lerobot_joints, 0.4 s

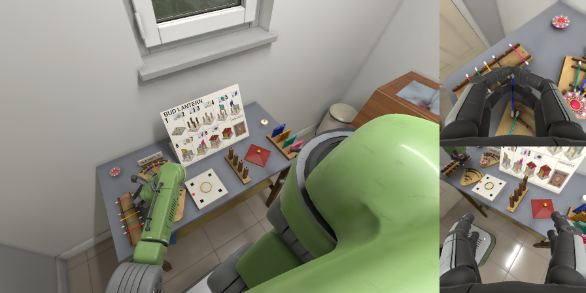R joints 88 -41 92 53 153 164 97, 253 -458 211, 63 35 -70, 48 -88 -1, 126, tips 18 -74 147, 18 74 147, -18 74 147, -18 -74 147. L joints -39 6 38 45 100 113 -43, 533 48 62, 37 57 -74, 75 -65 -13, 0, tips 18 6 146, 18 -7 146, -18 -7 147, -18 9 146. Torso joints 752. Base. Camera 94 -44 811, 50 -34 -79, -56 -83 0
{"right_j1.pos": 87.6, "right_j2.pos": -41.5, "right_j3.pos": 91.8, "right_j4.pos": 52.8, "right_j5.pos": 152.5, "right_j6.pos": 164.0, "right_j7.pos": 97.0, "right_grip.pos": 100, "right_thumb_x.pos": 18.4, "right_thumb_y.pos": -73.8, "right_thumb_z.pos": 146.7, "right_index_x.pos": 18.4, "right_index_y.pos": 73.6, "right_index_z.pos": 146.7, "right_middle_x.pos": -18.4, "right_middle_y.pos": 73.6, "right_middle_z.pos": 146.7, "right_ring_x.pos": -18.4, "right_ring_y.pos": -73.6, "right_ring_z.pos": 146.7, "left_j1.pos": -39.0, "left_j2.pos": 5.6, "left_j3.pos": 37.8, "left_j4.pos": 45.1, "left_j5.pos": 100.5, "left_j6.pos": 113.2, "left_j7.pos": -42.7, "left_grip.pos": 0, "left_thumb_x.pos": 18.4, "left_thumb_y.pos": 5.7, "left_thumb_z.pos": 146.3, "left_index_x.pos": 18.4, "left_index_y.pos": -7.3, "left_index_z.pos": 145.9, "left_middle_x.pos": -18.4, "left_middle_y.pos": -7.4, "left_middle_z.pos": 146.8, "left_ring_x.pos": -18.4, "left_ring_y.pos": 8.5, "left_ring_z.pos": 146.5, "t1.pos": 751.7, "forward.pos": 0.0, "left.pos": 0.0, "turn_left.pos": 0.0}

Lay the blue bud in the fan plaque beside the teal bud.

{"right_j1.pos": 87.6, "right_j2.pos": -41.6, "right_j3.pos": 91.8, "right_j4.pos": 52.9, "right_j5.pos": 152.6, "right_j6.pos": 164.0, "right_j7.pos": 97.1, "right_grip.pos": 100, "right_thumb_x.pos": 18.4, "right_thumb_y.pos": -73.8, "right_thumb_z.pos": 146.7, "right_index_x.pos": 18.4, "right_index_y.pos": 73.6, "right_index_z.pos": 146.7, "right_middle_x.pos": -18.4, "right_middle_y.pos": 73.6, "right_middle_z.pos": 146.7, "right_ring_x.pos": -18.4, "right_ring_y.pos": -73.6, "right_ring_z.pos": 146.7, "left_j1.pos": -46.0, "left_j2.pos": -1.3, "left_j3.pos": 40.8, "left_j4.pos": 50.0, "left_j5.pos": 103.2, "left_j6.pos": 107.7, "left_j7.pos": -50.2, "left_grip.pos": 0, "left_thumb_x.pos": 18.4, "left_thumb_y.pos": 2.9, "left_thumb_z.pos": 144.7, "left_index_x.pos": 18.4, "left_index_y.pos": -2.9, "left_index_z.pos": 144.1, "left_middle_x.pos": -18.4, "left_middle_y.pos": -1.4, "left_middle_z.pos": 143.9, "left_ring_x.pos": -18.4, "left_ring_y.pos": 3.2, "left_ring_z.pos": 144.2, "t1.pos": 751.7, "forward.pos": 0.0, "left.pos": 0.0, "turn_left.pos": 0.0}
